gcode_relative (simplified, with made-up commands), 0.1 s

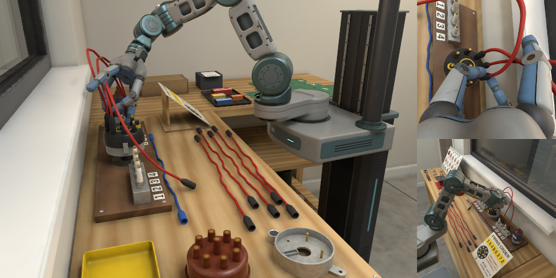R 685 7 1026, 52 48 -71, 71 -70 5, 8, tips 0 -14 156, 99 0 155, 0 14 156, -98 0 156. Base. Camera 755 963 1283, -32 -88 -36, -94 34 -2

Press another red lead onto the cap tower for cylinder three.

G91 G1 X-0.1 Y-0.7 Z-2.2 A0.0 B0.0 C0.0 S0.0
